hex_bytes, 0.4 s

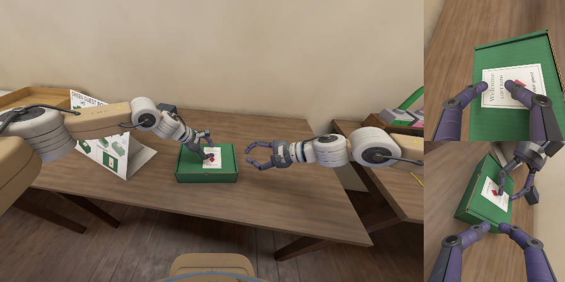R 138 408 339, -71 58 40, -15 -68 72, 13, tips 0 -15 146, 0 14 147. L -4 448 409, 58 77 27, 2 32 -95, 27, tips 0 25 148, 0 -18 147. Base. Head 0 44. Camera 557, 0 70 72, 100 0 0

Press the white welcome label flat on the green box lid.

5E788C6D862866F346E518008008008008008007B58B3859800800800D378007CC7EB800800800800800800800800
